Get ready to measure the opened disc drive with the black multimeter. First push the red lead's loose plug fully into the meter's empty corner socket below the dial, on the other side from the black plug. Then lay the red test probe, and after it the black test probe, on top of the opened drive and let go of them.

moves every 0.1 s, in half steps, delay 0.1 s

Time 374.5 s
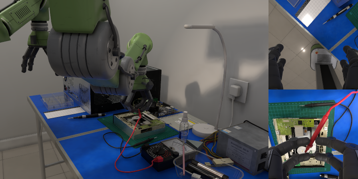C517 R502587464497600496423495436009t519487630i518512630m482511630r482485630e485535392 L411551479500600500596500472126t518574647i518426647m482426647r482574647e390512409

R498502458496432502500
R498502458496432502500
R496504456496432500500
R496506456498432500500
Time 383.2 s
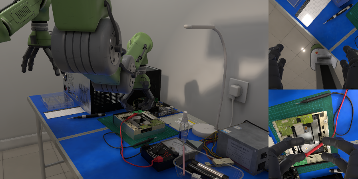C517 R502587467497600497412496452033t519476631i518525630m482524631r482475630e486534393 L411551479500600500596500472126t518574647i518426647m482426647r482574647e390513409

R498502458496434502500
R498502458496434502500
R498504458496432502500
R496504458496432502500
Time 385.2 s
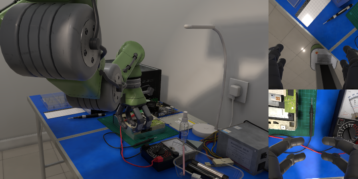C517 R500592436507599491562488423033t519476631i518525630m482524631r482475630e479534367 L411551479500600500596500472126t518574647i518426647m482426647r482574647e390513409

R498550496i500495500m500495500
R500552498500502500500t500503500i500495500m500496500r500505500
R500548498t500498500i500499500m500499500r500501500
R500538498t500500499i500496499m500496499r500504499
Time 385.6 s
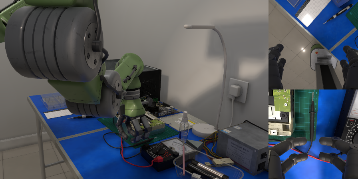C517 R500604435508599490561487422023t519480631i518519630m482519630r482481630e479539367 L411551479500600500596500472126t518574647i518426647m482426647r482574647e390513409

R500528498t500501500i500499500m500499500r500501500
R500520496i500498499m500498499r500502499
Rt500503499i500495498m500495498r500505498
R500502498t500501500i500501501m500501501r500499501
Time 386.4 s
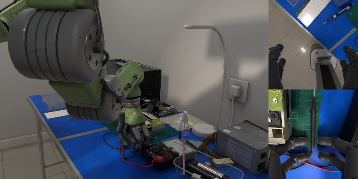C517 R500608435507599490561488422020t519482630i518518631m482517631r482483630e479540366 L411551479500600500596500472126t518574647i518426647m482426647r482574647e390513409

Rt500505500i500495500m500495500
Rt500504500i500495500m500495500r500505500
Rt500503500i500495500m500495500r500506499
Rt500503500i500495500m500495500r500505500
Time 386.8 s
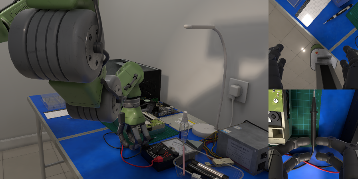C517 R500608435507599490561488422007t519488630i518511631m482510631r482488631e479540366 L411551479500600500596500472126t518574647i518426647m482426647r482574647e390513409

Rt500503500i500495500m500495500r500505500
Rt500499500i500500499m500495500r500505500
Ri500501499m500495500r500506499
R500502498m500494499r500506499
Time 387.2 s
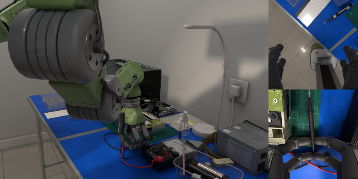C517 R500608435508599490561488422005t519489631i518510631m482507632r482492632e479540366 L411551479500600500596500472126t518574647i518426647m482426647r482574647e390513409

Rt500501500i500499500m500496499r500502498
Rt500503499i500496498m500495496r500506496
Rt500504498i500494497m500493495r500508494
Rr500508495
hold
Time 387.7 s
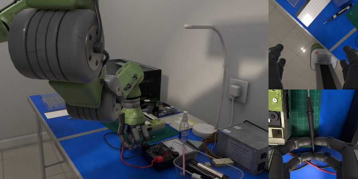C517 R500609435508599490561488422004t519489630i518509630m482506632r482492632e479540366 L411551479500600500596500472126t518574647i518426647m482426647r482574647e390513409

hold
R500490498
R498478500
R498462500
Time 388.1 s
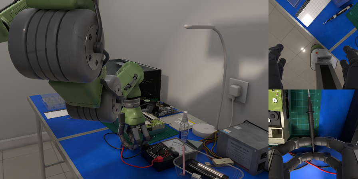C517 R500608435508599490561487422003t519490630i518509630m482506632r482492632e479540366 L411551479500600500596500472126t518574647i518426647m482426647r482574647e390513409

R500450498t500504498i500494497m500492495r500509494
R500444500i500493497m500491494r500510494
R498446504t500505498i500492496m500490494r500511493
R498456524500496500500
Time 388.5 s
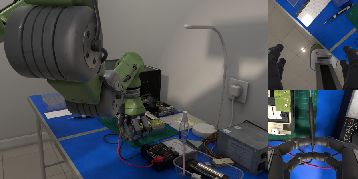C517 R500597435508599491561488422002t519490630i518509630m482506631r482492632e479536366 L411551479500600500596500472126t518574647i518426647m482426647r482574647e390513409

R498472542500494500500
R498486559498492500500r500512493
R498498562498490500500
R498504562500490500500
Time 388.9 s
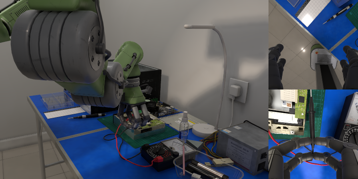C517 R500592445508599490565487425002t519490630i518509630m482506631r482492632e480533378 L411551479500600500596500472126t518574647i518426647m482426647r482574647e390513409

R497508555502492500500
R497516534
R497524514
R498524502
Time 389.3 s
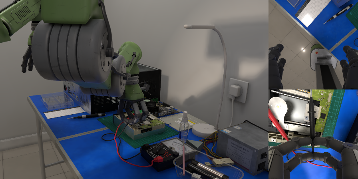C517 R500595455509599490568487428002t519490630i518509630m482506631r482492632e481533385 L411551479500600500596500472126t518574647i518426647m482426647r482574647e390513409

R500516498
hold
hold
hold
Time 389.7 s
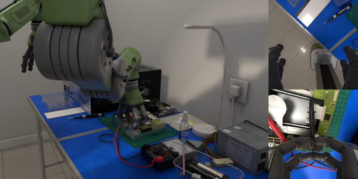C517 R500598455509599491568487428002t519490630i518509630m482506631r482492632e481534385 L411551479500600500596500472126t518574647i518426647m482426647r482574647e390513409

R500500500t500504497i500493496m500491494r500510494
Rt500499499i500500498m500500497r500502497
Rt500493501i500508500m500510499r500493499
Rt500491501i500510501m500513500r500489499
Ri500509501m500512501r500489500
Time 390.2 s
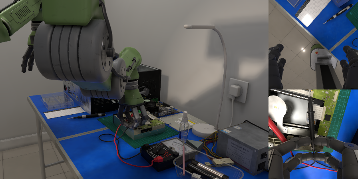C517 R500599455509599491568487428010t519486630i518512630m482511630r482489630e481534385 L411551479500600500596500472126t518574647i518426647m482426647r482574647e390513409

Rm500506500r500494500
Rt500498500
hold
hold
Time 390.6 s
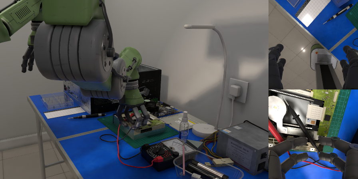C517 R500599455509599491568487428022t519481630i518519631m482519630r482481630e481534385 L411551479500600500596500472126t518574647i518426647m482426647r482574647e390513409

Rt499499500
hold
hold
hold
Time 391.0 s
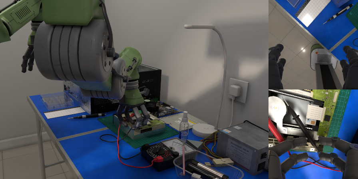C517 R500599455509599491568487428023t518481630i518519631m482519630r482481631e481534385 L411551479500600500596500472126t518574647i518426647m482426647r482574647e390513409

hold
R500498498
hold
R500494498t501496500i500504500m500504500r500496500
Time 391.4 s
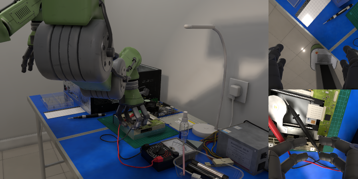C517 R499599455509599491568487428023t518480630i518519631m482519630r482481631e481534385 L411551479500600500596500472126t518574647i518426647m482426647r482574647e390513409

R500482498t501490500i500510500m500510500r500490500
R500464498t500488502i500513502m500513502r500487502
R500446498i500510501r500490501
R497432490t500496501
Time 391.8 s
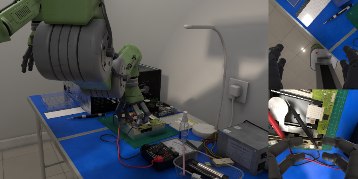C517 R500595455509599491568487428040t519471631i518528631m482528631r482473631e481533385 L411551479500600500596500472126t518574647i518426647m482426647r482574647e390513409

R493426471i500502500m500502500r500498500
R489426451
R486434435
R485444431
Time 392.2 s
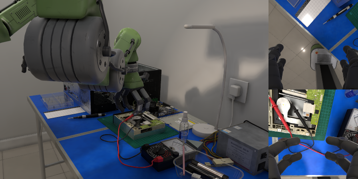C517 R498579448509599492568488428049t519467632i518533632m482533632r482467632e479527376 L411551479500600500596500472126t518574647i518426647m482426647r482574647e390513409

R486460443
R490474461
L500500500
R499496494
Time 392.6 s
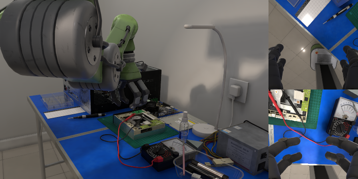C517 R496571438509599492568488428049t519467632i518533632m482533632r482467632e478524369 L411551479500600500596500472126t518574647i518426647m482426647r482574647e390513410

R500500498
hold
hold
hold
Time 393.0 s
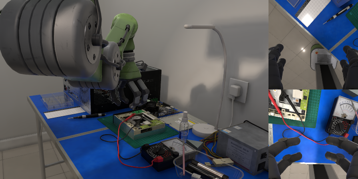C517 R496571438509599491568487428049t519467632i518533632m482533632r482467632e478524369 L411551479500600500596500472126t518574647i518426647m482426647r482574647e390513409

hold
hold
hold
hold
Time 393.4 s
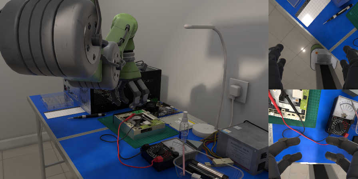C517 R496571438509599491568487428049t519467632i518533632m482533632r482467632e478524369 L411551479500600500596500472126t518574647i518426647m482426647r482574647e390513409

hold
hold
hold
hold
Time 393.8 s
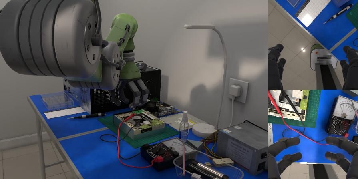C517 R496571438509599491568487428049t519467632i518533632m482533632r482467632e478524369 L411551479500600500596500472126t518574647i518426647m482426647r482574647e390513409

done
